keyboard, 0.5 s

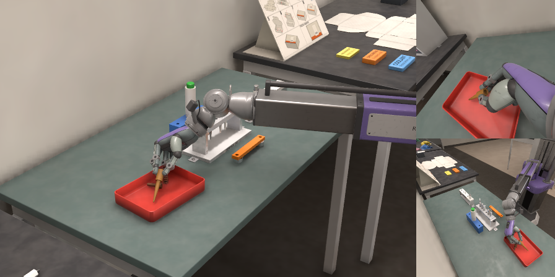R -122 761 1268, -21 62 -76, -86 25 44, 9, tips 15 36 121, 24 59 122, 7 61 122, -8 29 64, -18 31 57. Base. Camera 824, 0 47 89, 100 0 0

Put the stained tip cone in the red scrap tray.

> z2 thumb -3 -18 7 index 1 6 2 middle 0 10 4 ring 0 -1 2 little -1 0 0
